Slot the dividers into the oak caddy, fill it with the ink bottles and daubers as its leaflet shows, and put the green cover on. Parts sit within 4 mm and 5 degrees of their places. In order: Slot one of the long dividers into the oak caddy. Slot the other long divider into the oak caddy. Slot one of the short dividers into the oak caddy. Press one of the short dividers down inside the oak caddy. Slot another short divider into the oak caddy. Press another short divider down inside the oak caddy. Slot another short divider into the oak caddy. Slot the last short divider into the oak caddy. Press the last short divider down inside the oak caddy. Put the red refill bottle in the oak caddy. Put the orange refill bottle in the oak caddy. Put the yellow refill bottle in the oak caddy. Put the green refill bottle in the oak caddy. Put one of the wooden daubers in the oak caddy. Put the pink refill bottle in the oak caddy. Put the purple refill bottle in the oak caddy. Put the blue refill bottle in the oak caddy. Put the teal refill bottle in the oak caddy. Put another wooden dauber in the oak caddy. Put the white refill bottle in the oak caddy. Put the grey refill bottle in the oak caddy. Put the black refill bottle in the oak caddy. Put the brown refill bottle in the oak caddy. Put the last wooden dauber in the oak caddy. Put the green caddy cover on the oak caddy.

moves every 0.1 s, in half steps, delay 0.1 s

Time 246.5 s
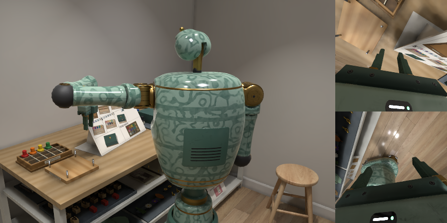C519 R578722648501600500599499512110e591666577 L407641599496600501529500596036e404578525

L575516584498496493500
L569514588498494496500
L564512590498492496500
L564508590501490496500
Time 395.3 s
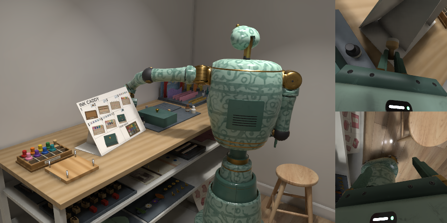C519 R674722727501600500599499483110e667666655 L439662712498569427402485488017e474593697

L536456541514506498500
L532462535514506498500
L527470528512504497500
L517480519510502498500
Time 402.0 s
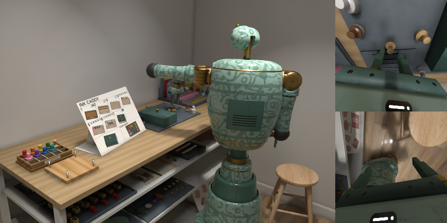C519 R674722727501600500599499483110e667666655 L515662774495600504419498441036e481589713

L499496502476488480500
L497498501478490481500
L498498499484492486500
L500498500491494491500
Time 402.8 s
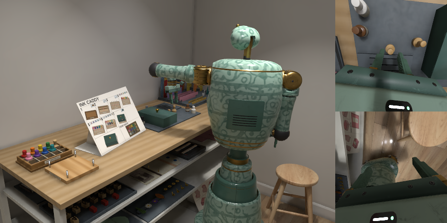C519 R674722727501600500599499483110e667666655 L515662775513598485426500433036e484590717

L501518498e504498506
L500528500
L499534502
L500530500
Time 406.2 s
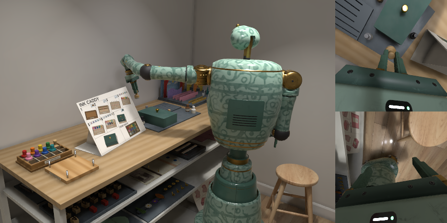C519 R674722727501600500599499483110e667666655 L448635746528596492472500404017e472588690

L482498496500494500500
L492498498
hold
hold
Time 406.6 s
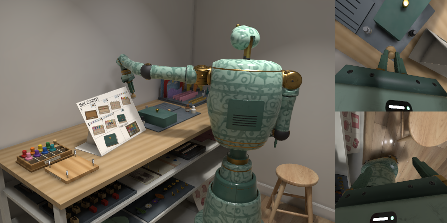C519 R674722727501600500599499483110e667666655 L444635745529596493477500403017e473587692

hold
B497502502
B490506505
B483511508
B478515511
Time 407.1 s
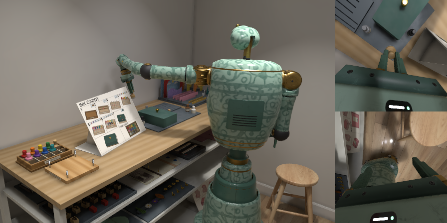C519 R673722726501600499599499484110e665666654 L442635743528596493478500403017e471587689

B473518514
B468521516
B465523517
B463524518
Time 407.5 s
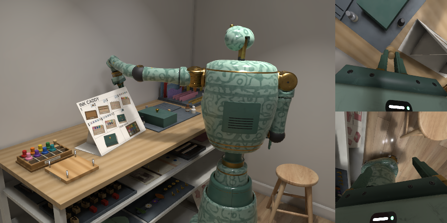C519 R658722717501600500599499488110e653666643 L427635723529596495482500402017e457587668

B464523518
B466522517
B469521516
B473518514
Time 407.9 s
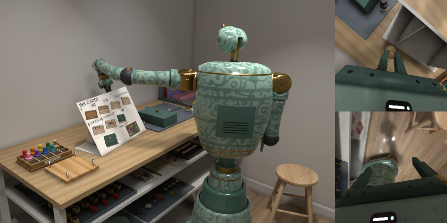C519 R644722707501600500600499493110e644666635 L413635702529596496487500401017e447587652

B478514510
B484510507
B492506504
B496503502
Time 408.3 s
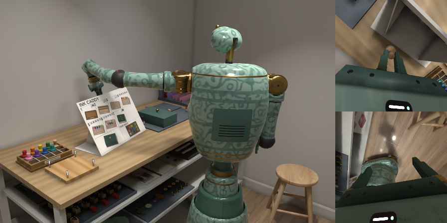C519 R634722699501600500600499497110e636666627 L403635686529596498490500400017e439587638

B494505503
B490509506
B484514509
B479518511
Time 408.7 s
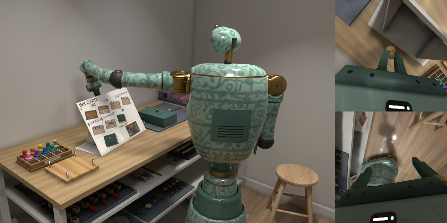C519 R630722697501600500600499498110e632666624 L399634681529596498491500400017e435587631

B475521513
B472524515
B469526516
B468527516
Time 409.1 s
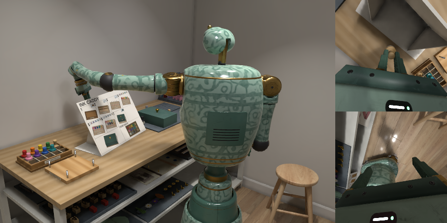C519 R619722689501600500600499501110e624666617 L389634665529596499495500400017e427587618

B468527516
B470526516
B473523515
B476521513
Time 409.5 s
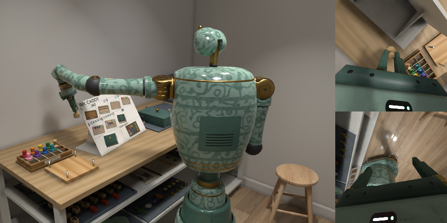C519 R601722677501600500600499507110e610666604 L373635640529596500500500400017e413587593

B480517510
B485512507
B491507505
hold
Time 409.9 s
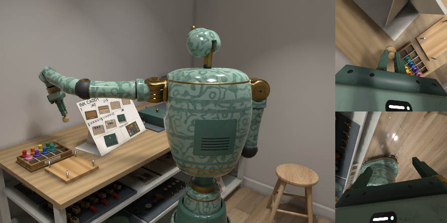C519 R593722670501600500600499510110e604666598 L366635627529596501503500400017e408587583

hold
L501502496499498502500
L499506486499494502500
L498514472500488503500
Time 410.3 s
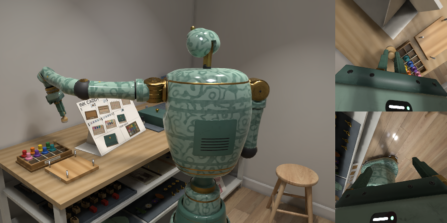C519 R593722670501600500600499510110e604666598 L365635626529596501504500400017e408587581

L498522462500482506500
L498530451499474507500
L495536441498470506500
L494540442498472506500
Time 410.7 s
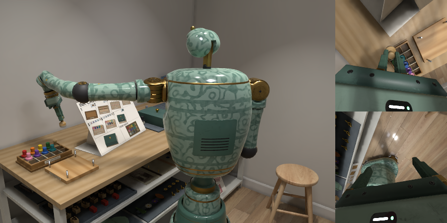C519 R593722669501600500600499510110e604666598 L365640618525597504517499401017e409588572

L496540452498476506500
L499540465499482504500
L498536475497490503500e507514480
L498528487499496502500
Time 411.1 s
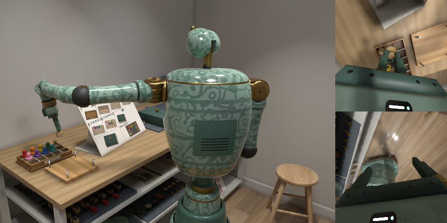C519 R593722669501600500600499510110e604666598 L364650607520598506535499406017e412591561

L500518497
hold
hold
hold
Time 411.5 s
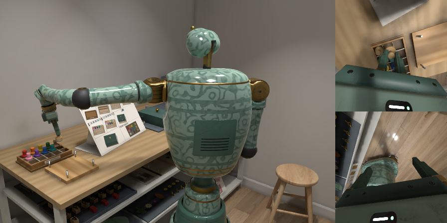C519 R593722670501600500600499510110e604666598 L364653606520598506536499407017e412591561

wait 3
L500500497
hold
L500498500500498500500
L500498500
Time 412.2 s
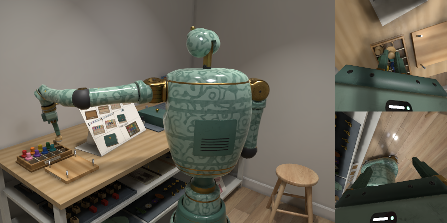C519 R593722669501600500600499510110e604666598 L364653606520598506537499407017e412591561

L500500500
L499508504
L496518507
L498532506
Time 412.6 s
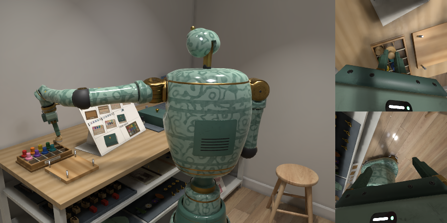C519 R593722669501600500600499510110e604666598 L363655607520598506537498407017e411592563

L499542502500500503500
L500540500
L500534500
L500530500
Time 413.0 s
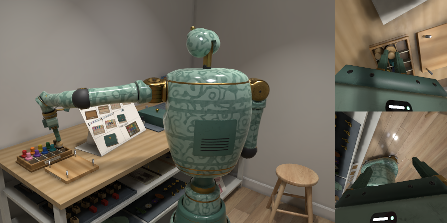C519 R593722669501600500600499510110e604666598 L363664607519598506537499407017e411592564

L501528498
L501524498
L500516500
L500508500
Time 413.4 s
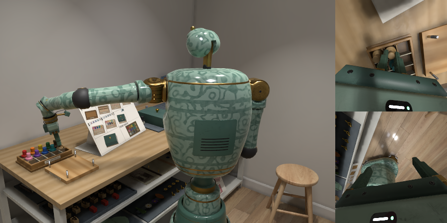C519 R593722669501600500600499510110e604666598 L363669607519598506537499407017e410593566

hold
hold
L500502497500500500510
hold
hold
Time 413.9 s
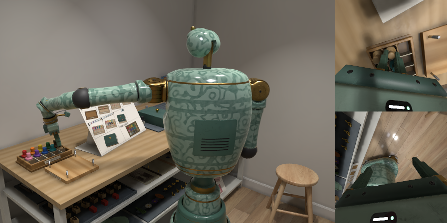C519 R593722669501600500600499510110e604666598 L363669607518598506537499407027e410593566

hold
L502492501
L502482501
L500470497
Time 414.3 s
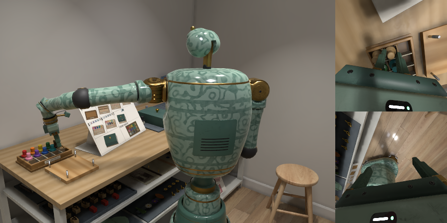C519 R593722670501600500600499510110e604666598 L363668607518598506537499407027e411593565

L498454490500502497500e505500488
L495442472501504496509e505502478
L492440445501506496500
L491442421502512494500
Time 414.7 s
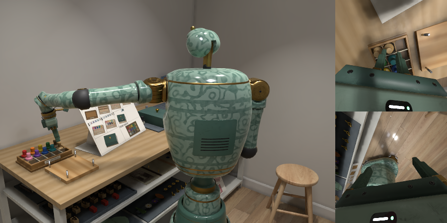C519 R593722670501600500600499510110e604666598 L362658603520598507535499406036e412592561

L496442407502516494500
L511446407501520496500
L530448415501526496500e525492443
L552452439500530497500
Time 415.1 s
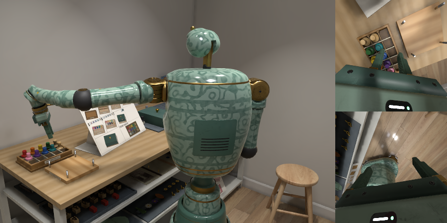C519 R593722669501600500600499510110e604666598 L363646585524597505523500403036e417590550

L574458472499532502500
L591466501499534504500e546486434
L598472526500532506500e539490449
L598480542500528506500e530490465
